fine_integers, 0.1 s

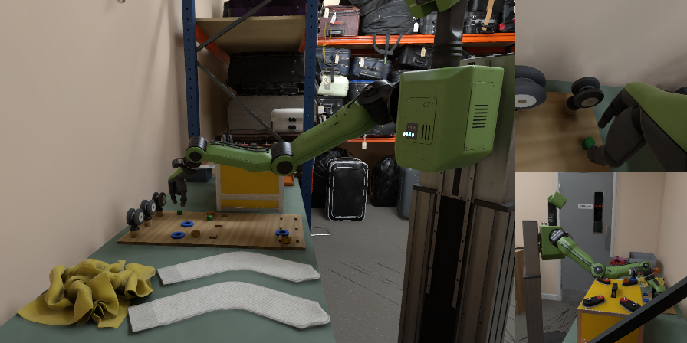R 569 -589 58, 0 0 -100, 29 -96 0, 19, tips 15 23 124, 15 70 125, 6 43 74, -10 40 66. Base. Camera 843 490 391, -47 -86 -20, -88 48 0
56943,-58943,5792,-31049,-4670,49,1860,1485,2323,12423,1533,7016,12545,642,4348,7433,-975,4029,6641,0,0,0

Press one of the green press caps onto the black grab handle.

56982,-58873,3867,-31004,-4941,49,1894,1498,2284,12421,1524,7019,12542,638,4350,7445,-973,4029,6651,3,0,-1
